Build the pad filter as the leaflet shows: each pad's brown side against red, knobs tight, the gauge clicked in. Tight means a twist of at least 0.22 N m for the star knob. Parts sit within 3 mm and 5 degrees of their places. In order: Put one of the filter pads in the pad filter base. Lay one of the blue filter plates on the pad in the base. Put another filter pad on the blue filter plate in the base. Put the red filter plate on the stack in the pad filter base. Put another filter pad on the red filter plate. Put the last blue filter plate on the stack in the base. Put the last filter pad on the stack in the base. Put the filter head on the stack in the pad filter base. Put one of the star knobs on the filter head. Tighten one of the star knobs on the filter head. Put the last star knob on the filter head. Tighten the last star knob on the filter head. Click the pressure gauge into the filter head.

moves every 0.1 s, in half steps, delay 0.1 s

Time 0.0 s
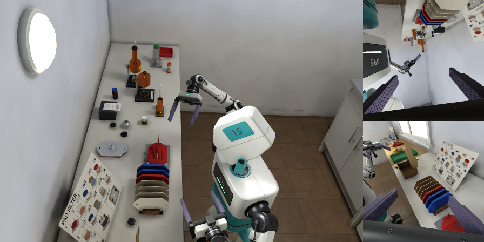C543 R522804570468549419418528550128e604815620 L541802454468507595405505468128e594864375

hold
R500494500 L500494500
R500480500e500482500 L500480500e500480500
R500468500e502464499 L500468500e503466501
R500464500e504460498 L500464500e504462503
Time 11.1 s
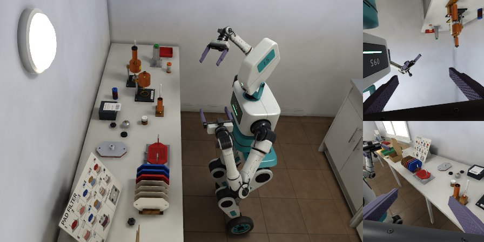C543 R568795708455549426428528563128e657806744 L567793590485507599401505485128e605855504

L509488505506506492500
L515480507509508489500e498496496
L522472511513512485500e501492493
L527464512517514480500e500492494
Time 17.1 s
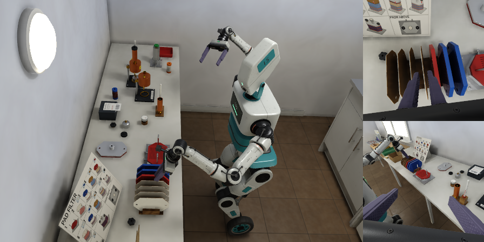C543 R568795708455549426428528563128e657806744 L493856513460592499497500600020e587825500

L476554501
L480544499
L488524498
hold
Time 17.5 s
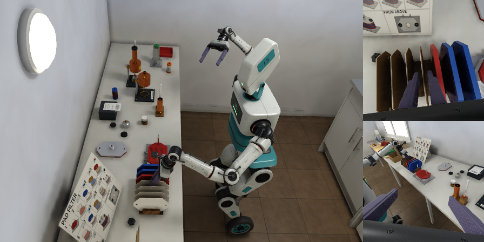C543 R567795708455549426428528563128e657806744 L489867513460592499497500600020e586829502

hold
L500500500500500500480
L500500500
hold
hold
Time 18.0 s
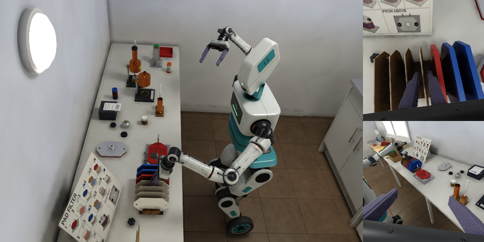C543 R568795708455549426428528563128e657806744 L488867513460592499497500600003e586829502

hold
hold
L502496501
L507474501
L514446499
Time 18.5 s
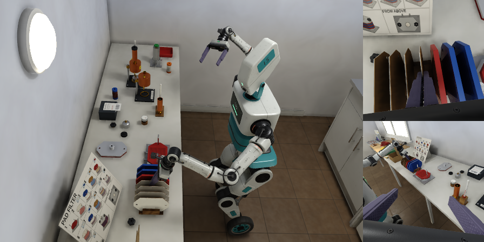C543 R567795708455549426428528563128e657806744 L489867513460592499497500600003e586828502

L521420500
L526402501e500456487
L527396502
L526398506499502502500
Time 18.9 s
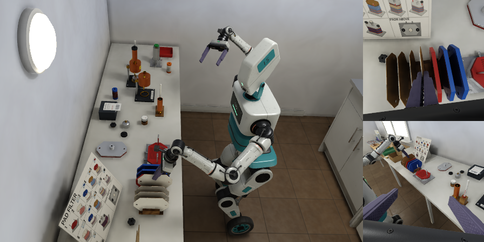C543 R567795708455549426427528563128e657806744 L494848513459591499497500600003e586820499

L513422522491510508500
L502448535482518516500
L491470545478522520500
L489482548479522522500
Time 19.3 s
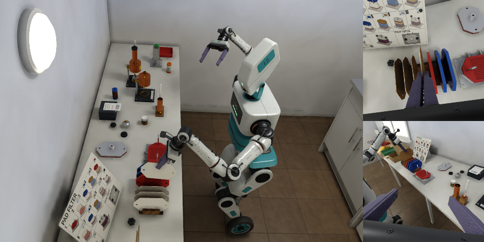C543 R567795708455549426428528563128e657806744 L496832519451587494506510599003e586816499

L489492548479522522500
L489494548479522522500
L490496546479522522500
L491500548478522520500
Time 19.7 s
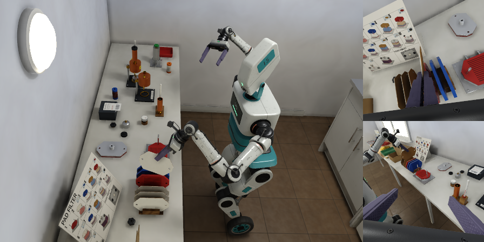C543 R568795708455549426427528563128e657806744 L493830531435575490520530593003e587820498

L493502546478522520500
L494506547479522522500
L495508546479522522500
L497510544478522520500
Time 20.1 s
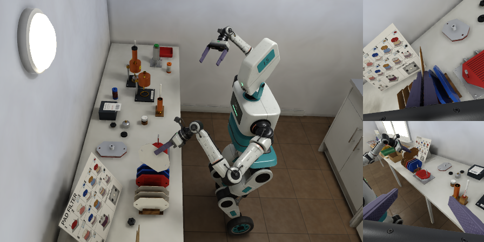C543 R568795708455549426427528563128e657806744 L492831541422562490528549582003e589824498

L500510544478522520500
L501514545479522522500e518514491
L502516544479522522500
L504516542479522522500
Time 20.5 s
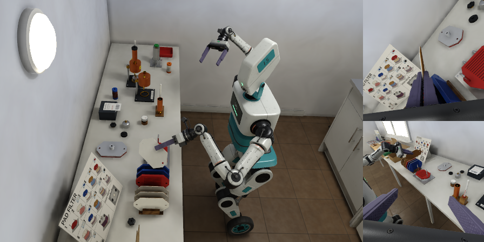C543 R568795708455549426427528563128e657806744 L492834550413549494531565569003e592827496

L504518542478522520500
L507520542478522520500
L509522542478522523500
L509524542478522523500
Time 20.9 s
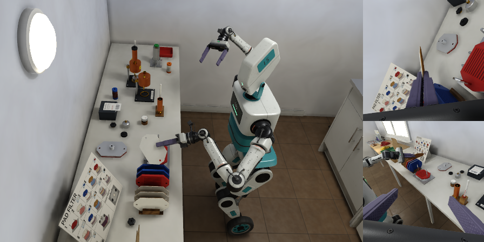C543 R568795708455549426428528563128e657806744 L493839560405531504529582549003e596833496

L509524539478522520500
L511524540478522520500
L513528540478522520500
L513532540479522522500
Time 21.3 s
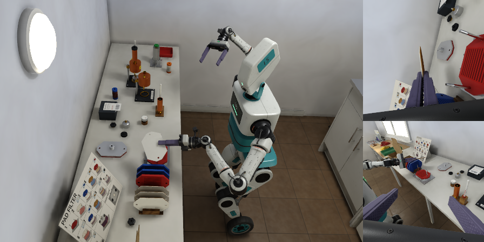C543 R568795708455549426428528563128e657806744 L495843568403519514523592532003e601838495

L515534538479522522500
L515536538478522520500
L514536536476522522500
L514536536479522522500
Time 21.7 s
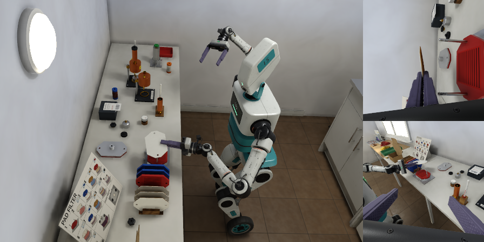C543 R568795708455549426428528563128e657806744 L499851577404507528511599513003e606844496

L512530529483518517500e512518505
L509522521488512511500
L505510512493506505500
L502502504
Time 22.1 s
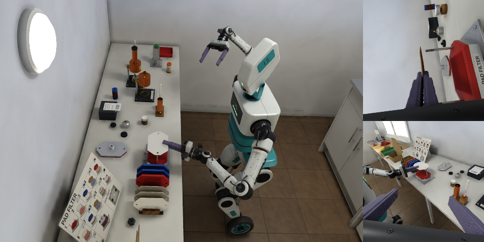C543 R567795708455549426428528563128e657806744 L501857583408500539500600501003e608847497

hold
hold
hold
L497508500499498502500
L496518499
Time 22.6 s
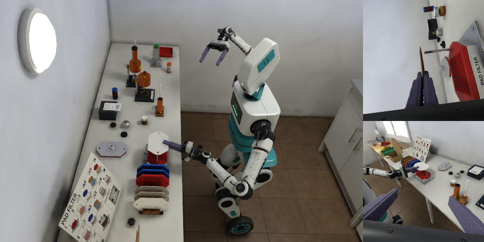C543 R568795708455549426427528563128e657806744 L501859583408500538500600500003e608848497

L497526500
L500530500500500494500
L500536500501500490500
L498540499502500486500
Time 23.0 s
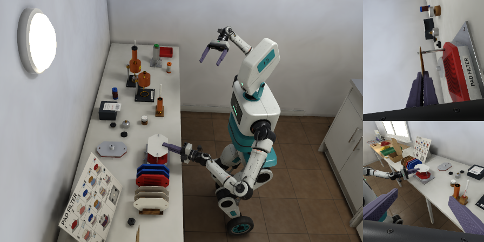C543 R568795708455549426428528563128e657806744 L501864583408503538504600500003e608850498

L500544500501500483500
L500542500500500484500
L500538500499500486500
L500532500500500487500
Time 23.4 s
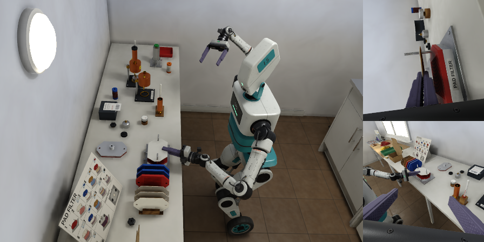C543 R568795708455549426428528563128e657806744 L501874583409514538515599500003e607849498

L500520500
L500506500500500497500
hold
hold
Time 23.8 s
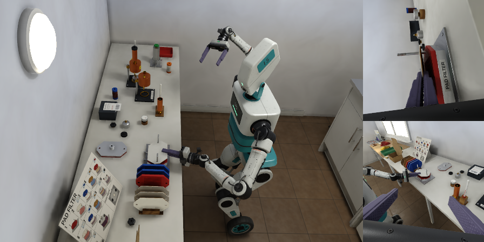C543 R568795708455549426428528563128e657806744 L501876583409517538519598501003e606849498

L500500500500500500510
hold
hold
hold
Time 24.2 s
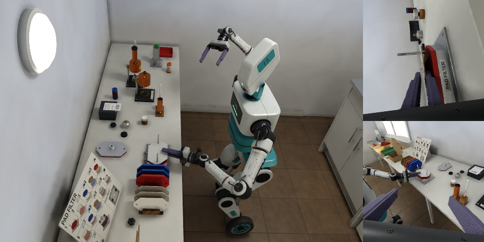C543 R568795708455549426428528563128e657806744 L500876583409517538519598501013e606849498

L503500500
L519496493
L538492482e526484478
L549488476500498500500
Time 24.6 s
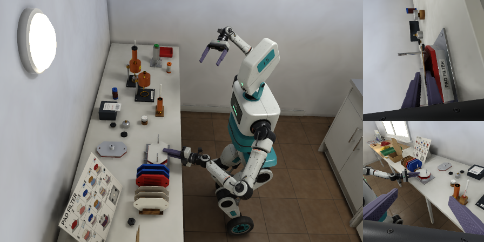C543 R567795708455549426427528563128e657806744 L505875581409517538519598501013e609847496

L543482471500496497500
L513468459501486490500
L486458449500476484500
L473454446501474480500
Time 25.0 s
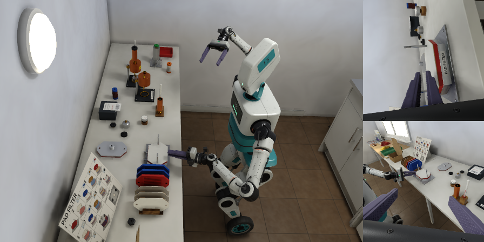C543 R568795708455549426428528563128e657806744 L508868571407525526527596504013e612840491

L470454446504472477513
L471456450506472477500
L475464458509474476500
L478472464512474476500
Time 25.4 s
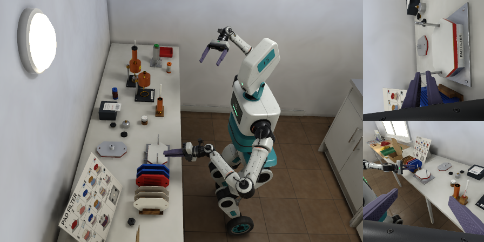C543 R568795708455549426428528563128e657806744 L502859560409541509542590516026e605832490

L480476468515474476500
L482480472516474477500
L483484473518474479500e466476513
L487486478520476480500
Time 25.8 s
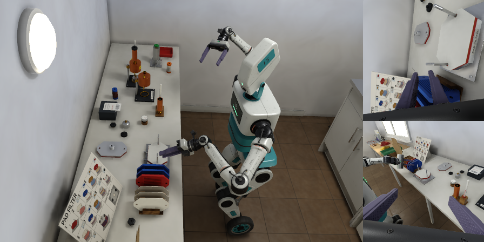C543 R568795708455549426428528563128e657806744 L498854554417555499551578536026e597827493

L488488480521476481500
L493492481521474484500
L494496482521474484500
L493496484521476484500
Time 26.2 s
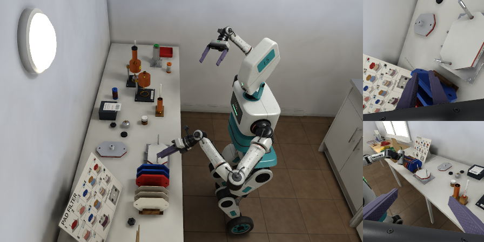C543 R568795708455549426428528563128e657806744 L496853550424565494552565555026e592825496

L493496484523476485500
L494498485523474485500
L494498485521474484500
L496498486520474485500
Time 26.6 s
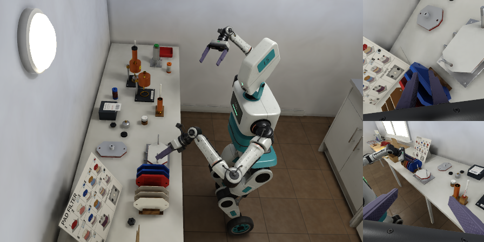C543 R568795708455549426428528563128e657806744 L495852547434575492546548575026e588824499

L497500487522474487500
L496502489522474487500
L496504489520472488500
L498504490520472488500
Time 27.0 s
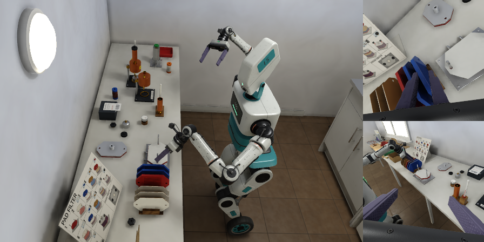C543 R568795708455549426428528563128e657806744 L494853544443582492533531589026e584823502

L499504492520472488500
L498502490520472488500
L499504489520472488500
L499502492522472490500
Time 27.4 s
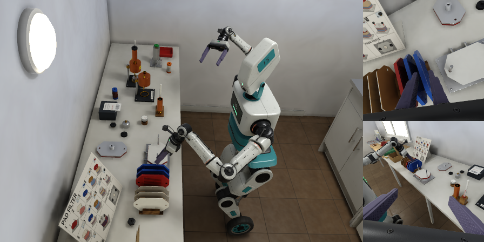C543 R568795708455549426428528563128e657806744 L494853542453588495515513598026e582823504

L499504492519474490500
L498502493515480492500
L498502496511486493500
L498500499505492497500
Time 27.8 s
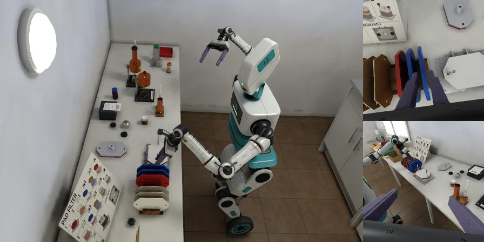C543 R568795708455549426428528563128e657806744 L494854541459591499499501600026e580823506

hold
hold
hold
L493516499
L486532498
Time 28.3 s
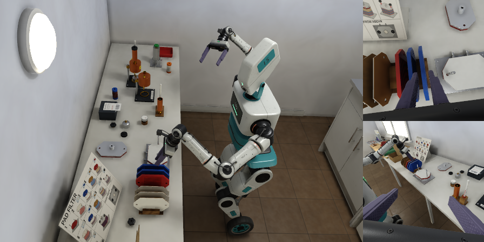C543 R568795708455549426427528563128e657806744 L493855541460591499498500600026e580824507

L481544497
L478548498e499510504
L480542499e499508504
L484530500502498501500
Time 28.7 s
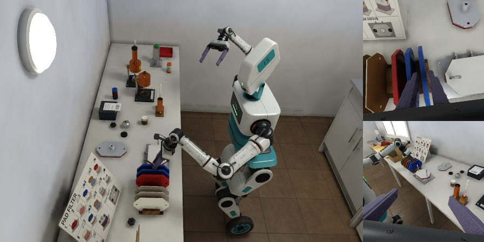C543 R568795708455549426428528563128e657806744 L489864540460592499498500600026e579826508

L493518499
L498506499
hold
L500500500500500500474
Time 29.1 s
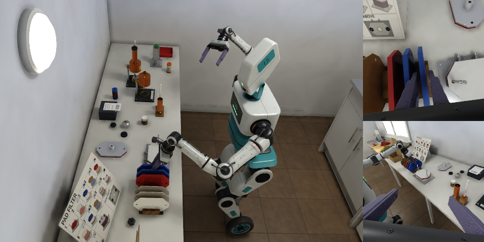C543 R568795708455549426428528563128e657806744 L488867540459591499497500600026e579827508

hold
hold
hold
hold
hold
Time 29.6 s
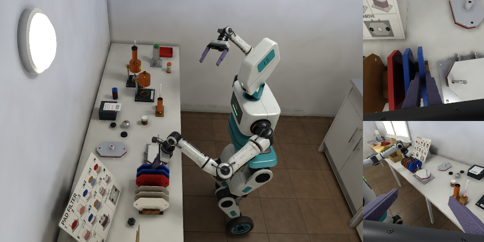C543 R568795708455549426428528563128e657806744 L488867540460591499497500600012e579827508

L502496501
L507474501
L513446500
L521418500
L526398501
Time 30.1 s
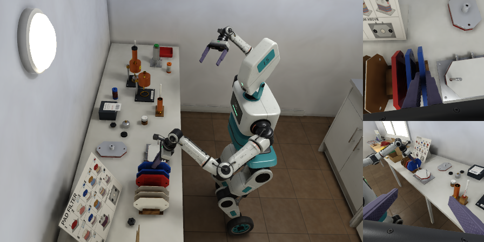C543 R567795708455549426428528563128e657806744 L491857540459591499497500600012e579823507

L527390502499502502500
L526396506497502503500
L515422513491508508500
L501448524483516514500
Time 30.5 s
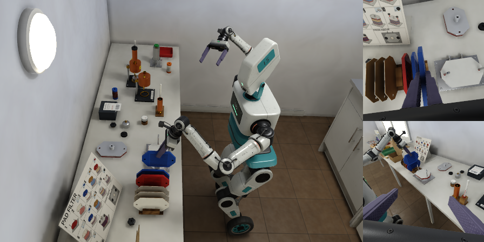C543 R568795708455549426427528563128e657806744 L496835542457590497500503600012e577814507

L493468530478522520500
L489480532478522523500
L488488529479522522500
L490492531480522520500
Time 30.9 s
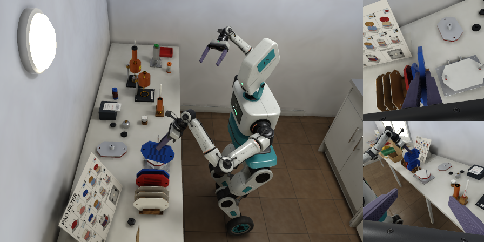C543 R567795708455549426428528563128e657806744 L493830549440580491516523596012e577814507

L491496532478522520500
L493498530478522520500e508502491
L494502529478522520500
L494502529479522522500
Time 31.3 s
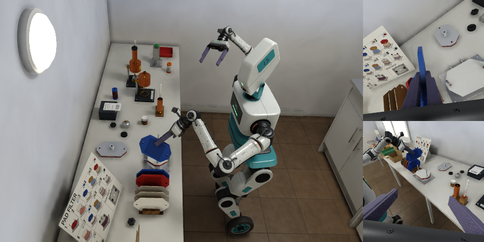C543 R568795708455549426428528563128e657806744 L492830556427567489526542587012e579815506

L497506529479522522500
L498508527478522520500
L500510528478522520500
L501512527479522522500
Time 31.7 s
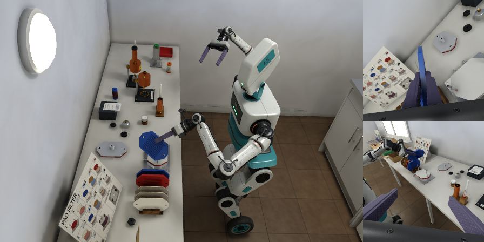C543 R567795708455549426428528563128e657806744 L491832561416554492531558575012e581819504

L504514527476522522500
L505516525476522522500
L507516526478522520500
L507518526479522522500
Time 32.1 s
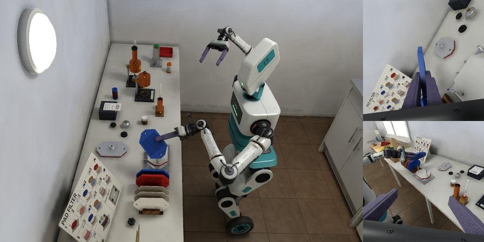C543 R567795708455549426427528563128e657806744 L492835567408539499531575558012e585823501

L508520525479522522500
L511522525478522520500
L512522523476522522500
L512524523476520522500
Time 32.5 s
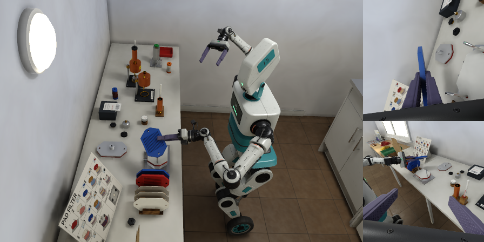C543 R567795708455549426427528563128e657806744 L494841573403522511525590536012e591829498

L513528522478520520500
L515528523479522522500
L515532520479522522500e529516488
L515534520478522520500e525516492
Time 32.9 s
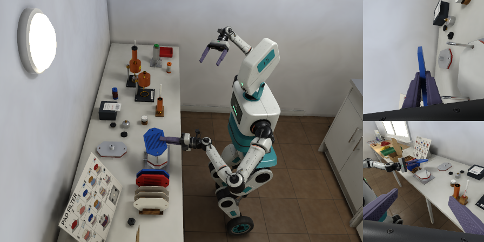C543 R568795708455549426427528563128e657806744 L497847578403511523516597520012e596833495

L515534520476522522500e524520494
L515536520479520522500e521522497
L513530516483516517500
L511520512487512513500
